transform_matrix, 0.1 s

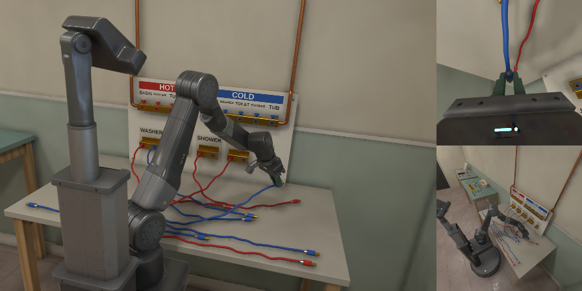R 559 -373 943, 35 -36 -86, 71 70 0, 16. Base. Camera -701 -380 1531, 92 19 -34, 23 -97 6
matrix: -0.605 0.714 0.351 0.559 0.616 0.700 -0.362 -0.373 -0.504 -0.003 -0.864 0.943; gripper: 0.016
base: 0.000 0.000 0.000

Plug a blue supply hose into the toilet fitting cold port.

matrix: -0.745 0.509 0.432 0.613 0.438 0.861 -0.258 -0.339 -0.503 -0.002 -0.864 0.957; gripper: 0.000
